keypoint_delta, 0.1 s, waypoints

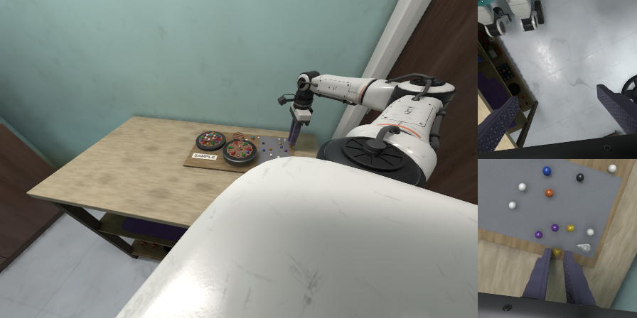R 244 439 594, 0 100 0, 3 0 100, 21. L -453 28 -183, 0 100 0, -49 0 -87, 128. Base. Head -61 43. Camera 483, 0 68 73, 100 0 0

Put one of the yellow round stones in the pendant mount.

R499515500502500500501500500 L500500500 B500500500 E501500
